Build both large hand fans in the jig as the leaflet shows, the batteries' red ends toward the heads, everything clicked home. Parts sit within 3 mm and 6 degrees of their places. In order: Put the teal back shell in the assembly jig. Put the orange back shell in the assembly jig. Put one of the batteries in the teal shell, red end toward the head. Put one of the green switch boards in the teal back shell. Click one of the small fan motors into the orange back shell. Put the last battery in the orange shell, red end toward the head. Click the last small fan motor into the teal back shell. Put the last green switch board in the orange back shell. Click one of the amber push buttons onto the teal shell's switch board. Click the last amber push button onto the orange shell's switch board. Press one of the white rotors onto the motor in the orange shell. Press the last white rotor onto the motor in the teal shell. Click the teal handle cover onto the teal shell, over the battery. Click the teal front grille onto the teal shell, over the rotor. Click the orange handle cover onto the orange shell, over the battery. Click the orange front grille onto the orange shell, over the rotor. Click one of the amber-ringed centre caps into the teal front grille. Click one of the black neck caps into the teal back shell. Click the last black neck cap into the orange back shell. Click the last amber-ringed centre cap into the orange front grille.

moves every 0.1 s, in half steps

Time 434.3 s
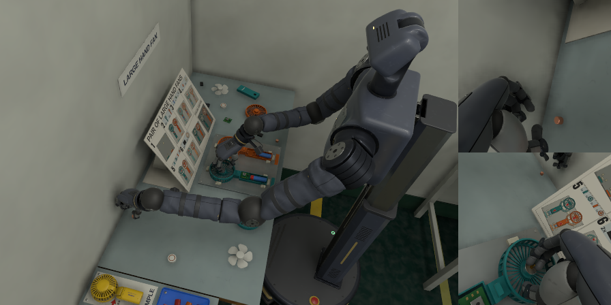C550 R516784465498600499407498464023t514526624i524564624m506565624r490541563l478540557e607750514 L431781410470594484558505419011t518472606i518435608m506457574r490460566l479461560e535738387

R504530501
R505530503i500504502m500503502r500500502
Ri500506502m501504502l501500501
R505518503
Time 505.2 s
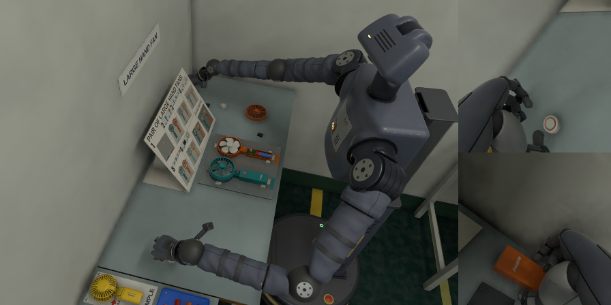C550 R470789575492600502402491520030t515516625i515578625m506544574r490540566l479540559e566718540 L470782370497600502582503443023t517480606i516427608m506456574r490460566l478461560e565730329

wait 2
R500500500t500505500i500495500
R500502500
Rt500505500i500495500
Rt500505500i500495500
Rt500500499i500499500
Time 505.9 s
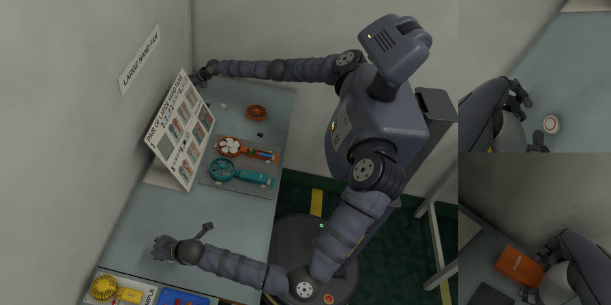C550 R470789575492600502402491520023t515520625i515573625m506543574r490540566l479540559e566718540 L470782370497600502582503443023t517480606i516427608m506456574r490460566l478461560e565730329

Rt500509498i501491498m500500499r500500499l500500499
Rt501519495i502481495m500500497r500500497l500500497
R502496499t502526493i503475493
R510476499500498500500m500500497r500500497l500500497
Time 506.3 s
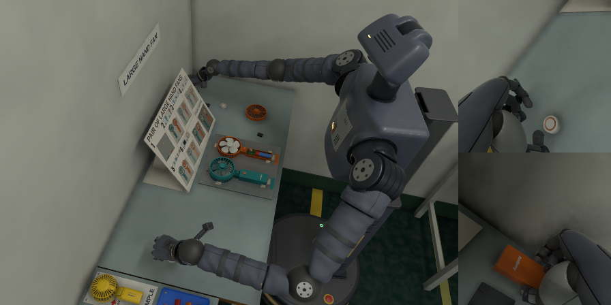C550 R470789575492600502402492520020t515522624i515571625m506544572r490540563l479540557e566718540 L470782370498600502582503443023t517480606i516427608m506456574r490460566l478461560e565730329

R522458498500492500500m500500497r500500497
R555458490500480500500t503526493m500500497l501501498
R588466481500468500500m500500497r500500497l501501498e613494574
R602476473498462501500e615482569
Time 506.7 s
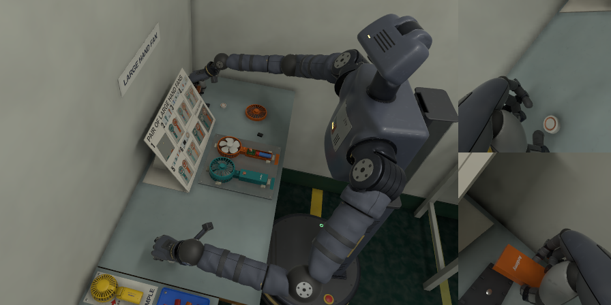C550 R478781574492600501401491509020t515522624i515571625m506544568r490540561l479540555e584718553 L470782370498600502582503443023t517480606i516427608m506456574r490460566l478461560e565730329

R604486462498462501500t502525493i504475493m500500497r500501497l500500498
R596490450498462501500
R588490437498460499500m500500497r499501498l500501498
R579492427498460499500
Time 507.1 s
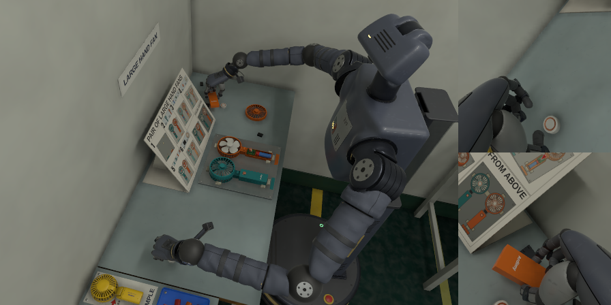C550 R502777562491600499403491477020t515522624i516571625m506544565r490541557l479541552e605712563 L470782370498600502582503443023t517480606i516427608m506456574r490460566l478461560e565730329

R573494419498462501500
R567494414500462500500m500501499r500501499l500500499
R562496412499462498500
R560496410498460499500
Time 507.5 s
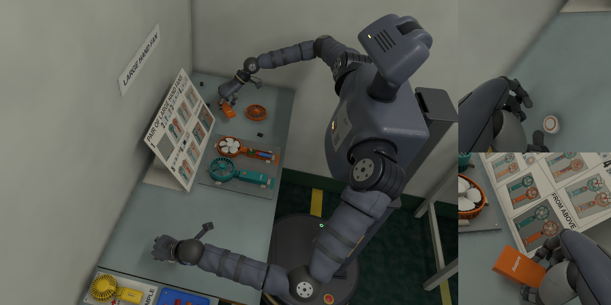C550 R517776543492600497414492450020t515522624i516571625m506544563r490542556l478541551e615705567 L470782370497600502582503443023t517480606i516427608m506456574r490460566l478461560e565730329

R559496408498460501500
R559496408498462501500
R559496408499462498500
R557496409499462498500
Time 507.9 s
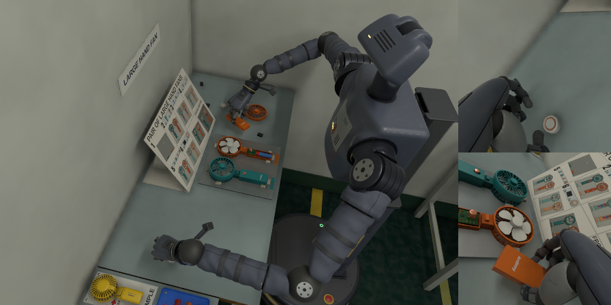C550 R530775522494600494432492427021t515522624i516571625m506545563r490542556l478541551e618702568 L470782370497600501582503443023t517480606i516427608m506456574r490460566l478461560e565730329

R557496409498462501500e498502499
R557496409498462501500
R558496411500462500500
R556504411499464498500
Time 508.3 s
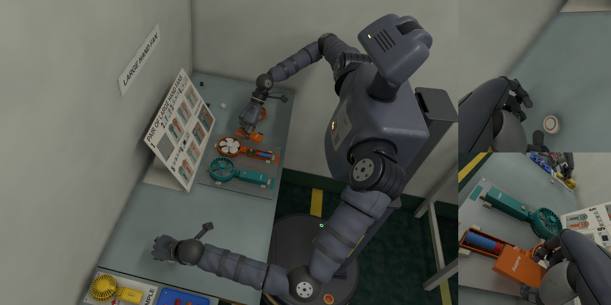C550 R541775504495600493453491412021t515522624i516571625m506545563r490542556l478541551e617704567 L470782370497600501582503443023t517480606i516427608m506456574r490460566l478461560e565729329

R552512419499466498500t504525493r500501500
R535522442498474501500
R520528467498482501500
R509520487
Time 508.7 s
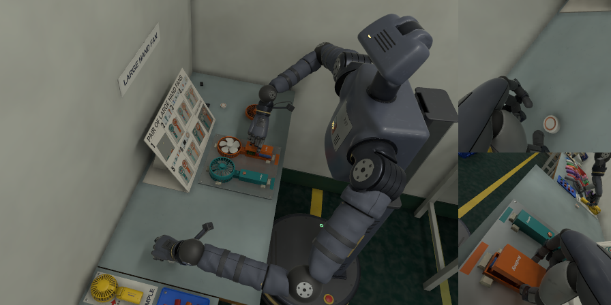C550 R551779489497600492476491403021t516522624i516571625m506545563r490543556l478541551e616713563 L470782370497600502582503443023t517480606i516427608m506456574r490460566l478461560e565730329

R503508497499498498500
hold
L500500500
hold
hold
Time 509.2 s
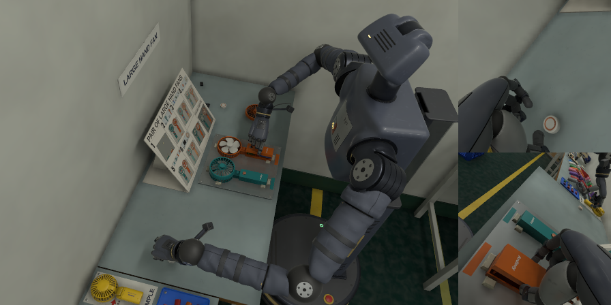C550 R551780488498600491476491403021t516522624i516571625m506545563r490543556l478541551e615714563 L470782370498600502582503443023t517480606i516427608m506456574r490460566l478461560e565730329

R499504502500498500500
R499510502500496500500
R498514501500496500500
R500514500
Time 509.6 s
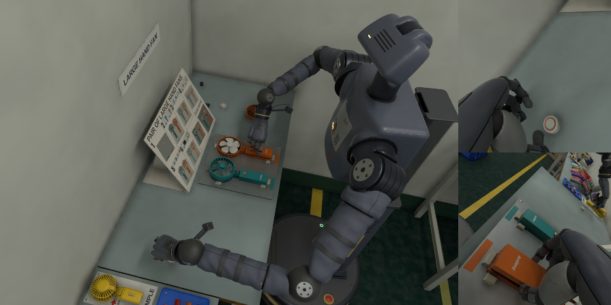C550 R551782488498600491479491403021t516522624i516571625m506545563r490543556l478541551e615715562 L470782370497600502582503443023t517480606i516427608m506456574r490460566l478461560e565730329

R500512500
R502512501
R502516501
R501518502
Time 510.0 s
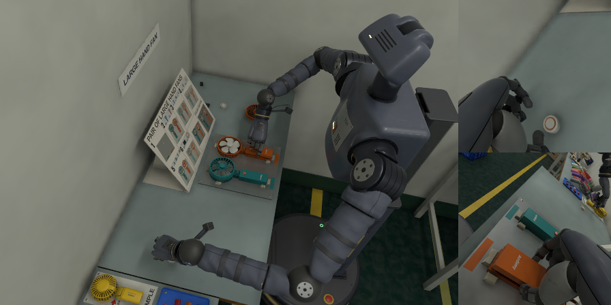C550 R551783488498600491479491403020t516523624i516571625m506545563r490543556l478541551e615715562 L470782370497600502582503443023t517480606i516427608m506456574r490460566l478461560e565729329

R502518501
Rt501525493
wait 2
R502512501
R502506501
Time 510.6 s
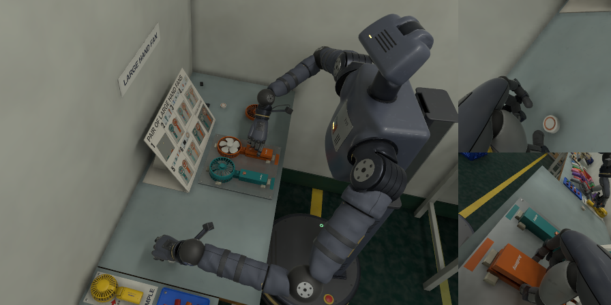C550 R551783488498600492479491403020t516523624i516571625m506545563r490543556l478541551e615715562 L470782370497600502582503443023t517480606i516427608m506456574r490460566l478461560e565730329

R500500500
R500496500
R500494500
R502494499
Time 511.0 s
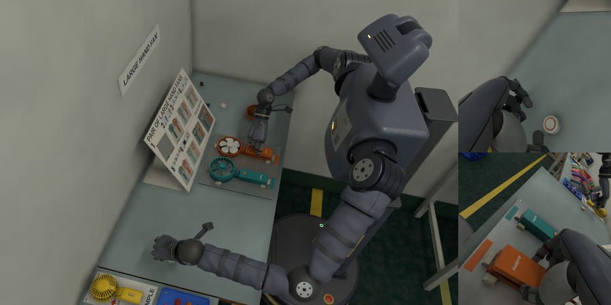C550 R551782488498600491479491403020t515523624i516571626m506545563r490543556l478541551e615715562 L470782370498600502582503443023t517480606i516427608m506456574r490460566l478461560e565730329

R502496499
hold
hold
R502504501500504500500
R502508501500506500500
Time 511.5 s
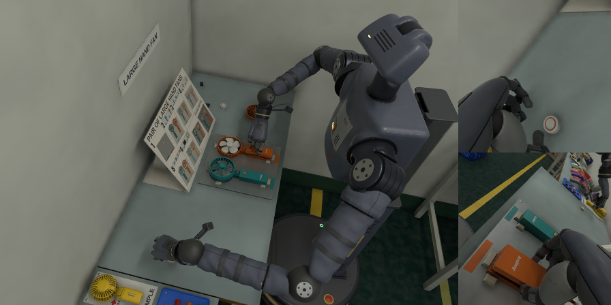C550 R551782488498600491478491403020t515523624i516571626m506545563r490543556l478541551e615714562 L470782370497600502582503443023t517480606i516427608m506456574r490460566l478461560e565729329

R502508499
R502508499
R500508500
R500508500
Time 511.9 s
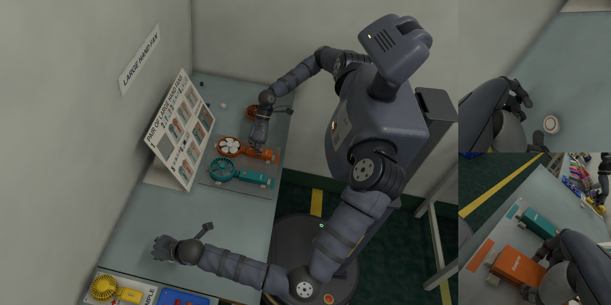C550 R552783488498600491476491403020t515523624i516571626m506545563r490543556l478541551e616715562 L470782370497600502582503443023t517480606i516427608m506456574r490460566l478461560e565729329

R500508500
R500510500
hold
hold
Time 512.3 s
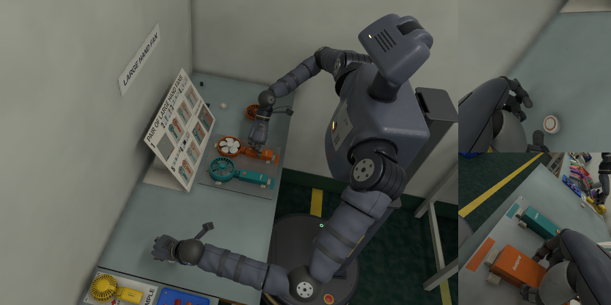C550 R551784488498600492476491403020t515523624i516571626m506545563r490543556l478541551e616716562 L470782370497600502582503443023t517480606i516427608m506456574r490460566l478461560e565729329

R501504502t502519496i502481495
R501500502t501506499i501493499
R500498500t500499500i500501500
R500494500t500498500i500502500
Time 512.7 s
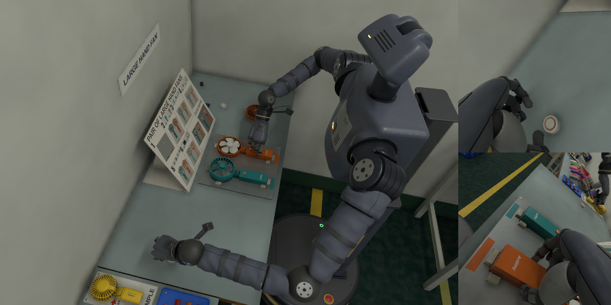C550 R551784489498600492476491403023t515521624i516573626m506545563r490543556l478541551e616715562 L470782370498600502582503443023t517480606i516427608m506456574r490460566l478461560e565730329

R501486502t500497500i500503500
R502478508t500496500i500503500
R506484527t500495500i500504500m500499505r500498503l500499501
R510494543t500497500i499502500m500498507r500497504l500498505
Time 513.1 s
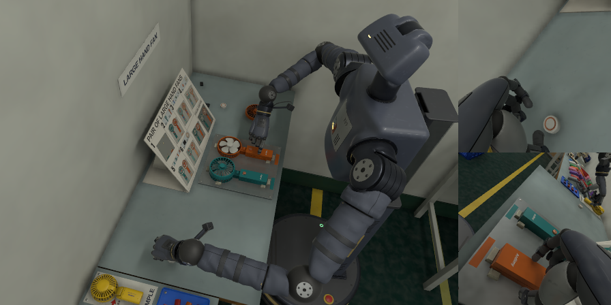C550 R552780493498600492476491403029t515516624i516577626m506544566r490542558l478541551e616711564 L470782370497600502582503443023t517480606i516427608m506456574r490460566l478461560e565730329

R507504533m500499507r500498506l500499504
R502512516m500500506l501499506
R502522506m500501504
R501530502r500500502l501500504
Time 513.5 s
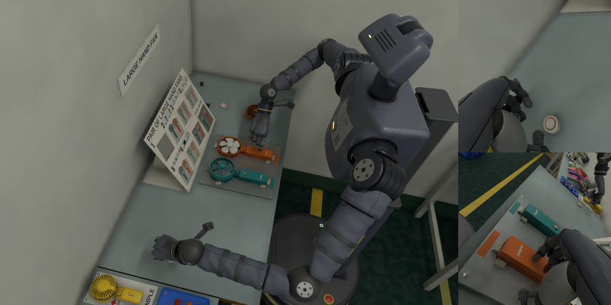C550 R553782496497599490476490403030t515516624i515577625m506543573r490540563l479539558e618708565 L470782370497600502582503443023t517480606i516427608m506456574r490460566l478461560e565729329

R501540502m500500501r500500502l500500502
R501546504m500500501r500500502
R502546508i500503501r500500502
R503542510i500505501
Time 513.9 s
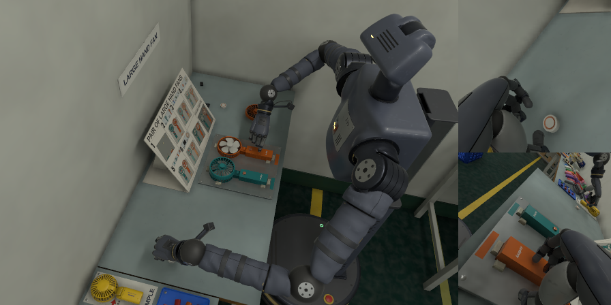C550 R553782495496599487477486404028t515516624i515574624m506544574r490540565l479539559e618710564 L471781370497600502582503443023t517480606i516427608m506456574r490460566l478461560e565729330

R503526510i499505502
R504508507i499505503
R504506505i499504503
R501508502
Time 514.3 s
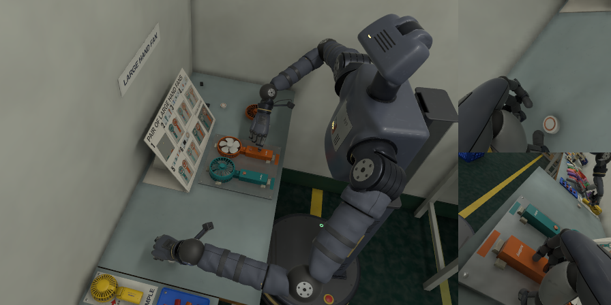C550 R553782496498599489476489403030t515516624i515578626m506544574r490540566l479539559e618708565 L470782370497600502582503443023t517480606i516427608m506456574r490460566l478461560e565730329

hold
hold
R500504500t500499500i500505500
R500498500
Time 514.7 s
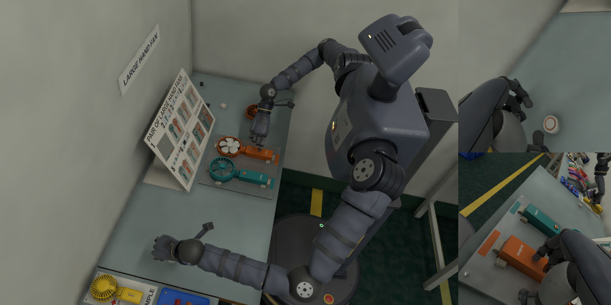C550 R553782496498600490476490403031t515515624i515580626m506544574r490540566l479539559e618708565 L470782370497600502582503443023t517480606i516427608m506456574r490460566l478461560e565730329

R500496500i500505499
R500490500t500499500i500500499
R500476508502498501500i500498499
R500466521502494501500i500497500
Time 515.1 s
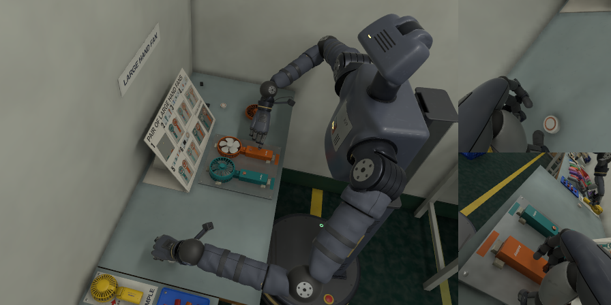C550 R553778497498600492477492403033t515515624i515581625m506544574r490540566l479539559e618706566 L470782370497600502582503443023t517480606i516427608m506456574r490460566l478461560e565730329

R498472542502482499500
R495484564502470499500
R496496574500464500500
R497500576500464500500
